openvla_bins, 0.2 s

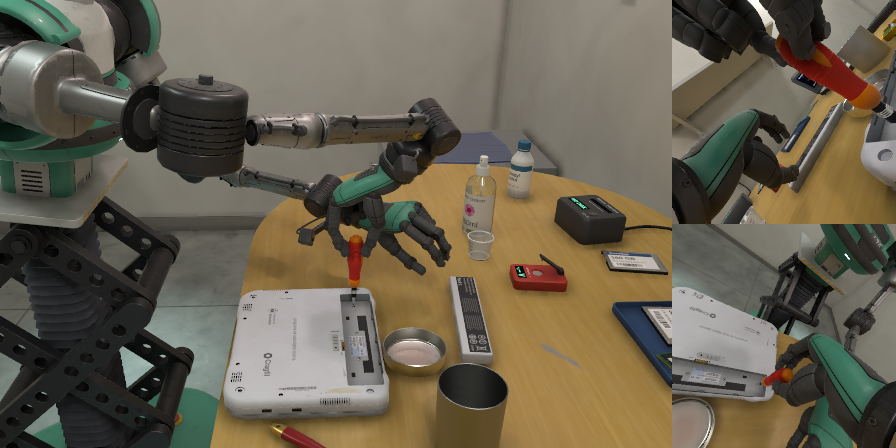R 29 36 955, 0 90 44, -96 -12 25, 15, tips 15 31 124, 23 60 125, 6 62 125, -10 43 56, -22 42 51. L 154 63 1031, 69 72 7, -47 36 81, 44, tips 15 -17 124, 23 -76 125, 6 -76 125, -10 -40 66, -22 -39 59. Camera 574, 0 -90 -43

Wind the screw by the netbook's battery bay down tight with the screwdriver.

127 128 128 128 191 159 1 128 129 127 128 128 128 128 127 128 128 128 128 128 128 128 128 128 128 128 128 128 117 128 128 128 128 128 128 128 128 128 128 128 128 128 128 128
